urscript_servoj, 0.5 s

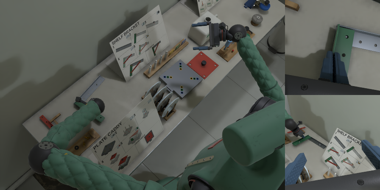R joints -16 40 36 128 95 -62 124, 575 -484 447, 72 63 -29, 69 -64 35, 110. L joints 81 24 -126 91 40 -53 -73, 817 88 39, 50 7 -87, 14 -99 0, 3. Torso joints 894. Base. Camera 202 462 1649, 24 -38 -89, -72 -69 10
servoj([-0.2849, 0.7017, 0.6205, 2.2409, 1.6511, -1.0746, 2.1571]) # right
rq_move(0) # right
servoj([1.4140, 0.4207, -2.1966, 1.5952, 0.6904, -0.9306, -1.2785]) # left
rq_move(249) # left
set_torso([0.894])
set_base([0.000, 0.000, 0.0000])

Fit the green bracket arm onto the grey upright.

servoj([1.3928, 0.4182, -2.1946, 1.5783, 0.6621, -0.9195, -1.2639]) # left
rq_move(254) # left
